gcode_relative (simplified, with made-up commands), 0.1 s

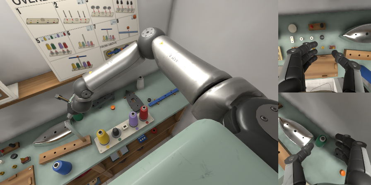R 618 66 174, 63 27 -73, 64 -72 28, 61, tips 0 -40 145, 23 38 147, 0 38 147, -23 37 146. L 561 440 151, 29 -4 -95, -14 -99 0, 39, tips 0 29 145, 23 -28 146, 0 -28 146, -23 -28 147. Base. Camera 120 -38 753, 53 -34 -78, -54 -84 0

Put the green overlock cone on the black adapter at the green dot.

T1 G91 G1 X8.4 Y4.5 Z-8.2 A0.0 B-0.4 C0.4 S60.3
T2 G91 G1 X0.0 Y0.0 Z0.0 A0.0 B0.0 C0.0 S40.1
